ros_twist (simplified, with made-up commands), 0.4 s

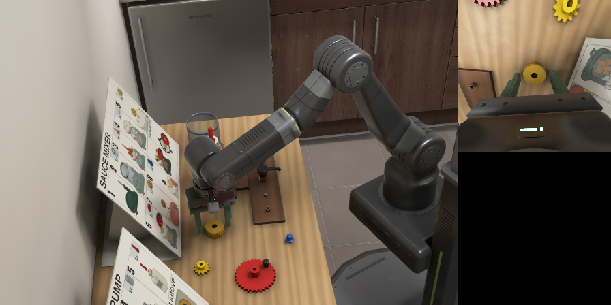R 137 574 26, 0 -1 -100, 27 96 -1, 61. Base. Camera -933 1049 1278, 67 -34 -66, -50 -86 -7

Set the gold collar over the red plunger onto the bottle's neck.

twist: {linear: {x: 0.002, y: 0.000, z: -0.014}, angular: {x: 0.00, y: 0.00, z: 0.00}}
gripper: {position: 0.036}
cmd_vel: {linear: {x: 0.000, y: 0.000}, angular: {z: 0.000}}
